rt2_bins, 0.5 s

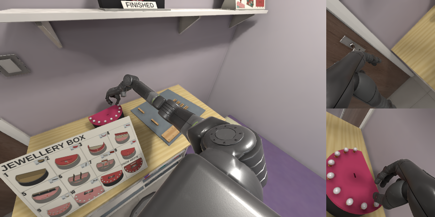R 676 -247 132, 18 15 -97, 72 65 23, 17, tips 15 31 124, 24 63 125, 7 63 125, -10 40 66, -21 39 59. L 658 377 281, -1 0 -100, -89 45 1, 96, tips 15 13 123, 23 -104 125, 6 -106 126, -10 -40 66, -21 -39 59. Base. Head -47 43. Camera 63 -60 629, 47 -54 -70, -73 -68 2

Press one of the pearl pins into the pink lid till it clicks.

0 124 146 127 157 99 173 211 128 128 128 128 128 128 128 128 128 128 128 128 128 128 128 128 128 128 128 128 128 0 128 128 128 128 128 128 128 128 128 128 128 128 128 128 128 128 128 128 128 128
